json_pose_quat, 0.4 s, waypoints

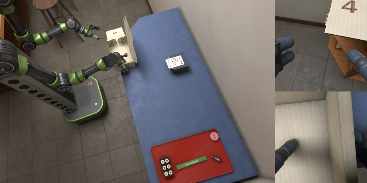R 594 -164 23, 36 -9 -93, -8 -99 6, 74, tips 0 -45 146, 12 46 146, -12 46 147. L 492 218 14, 77 15 -62, 10 -99 -12, 76, tips 0 47 145, 12 -46 146, -12 -46 147. Base. Camera 569 -819 1137, 3 35 -93, 94 -33 -9
{"right": {"position": [0.594, -0.164, 0.023], "rotation": [0.037, 0.982, -0.035, 0.184], "gripper": 0.074, "thumb": [0.000, -0.045, 0.146], "index": [0.012, 0.046, 0.146], "middle": [-0.012, 0.046, 0.147]}, "left": {"position": [0.492, 0.218, 0.014], "rotation": [0.077, -0.899, -0.019, -0.430], "gripper": 0.076, "thumb": [0.000, 0.047, 0.145], "index": [0.012, -0.046, 0.146], "middle": [-0.012, -0.046, 0.147]}, "base": [0.000, 0.000, 0.000]}

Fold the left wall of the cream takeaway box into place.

{"right": {"position": [0.588, -0.163, 0.007], "rotation": [0.056, 0.983, -0.026, 0.171], "gripper": 0.091, "thumb": [0.000, -0.062, 0.145], "middle": [-0.012, 0.046, 0.146]}, "left": {"position": [0.529, 0.216, -0.006], "rotation": [0.073, -0.895, -0.017, -0.440], "thumb": [0.000, 0.046, 0.145], "middle": [-0.012, -0.047, 0.147]}, "base": [0.001, 0.000, 0.000]}
